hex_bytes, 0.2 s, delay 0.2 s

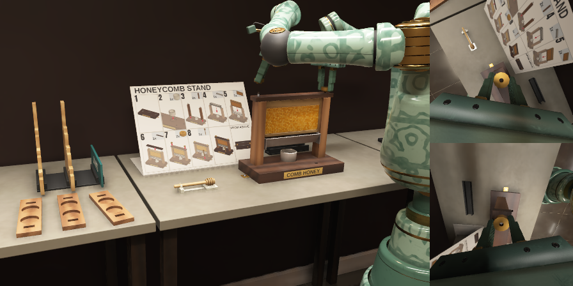R 394 221 1501, 0 100 0, 66 0 -75, 30. L 150 180 1396, -33 94 9, 27 0 96, 31. Base. Camera 509, 1 28 96, 100 -2 0

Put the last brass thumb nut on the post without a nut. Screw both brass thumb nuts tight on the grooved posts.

800800800800800800C8C7EE7FA82E800800800CEC800800800
